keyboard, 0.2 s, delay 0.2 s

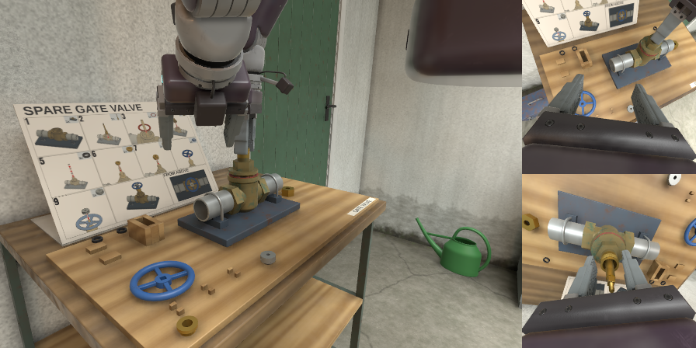R -34 118 657, -3 100 -3, -24 -4 -97, 42. L -89 63 435, -24 71 66, 94 0 34, 78. Base. Camera 297, 0 26 96, 100 -2 0

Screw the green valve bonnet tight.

R> q23 j1
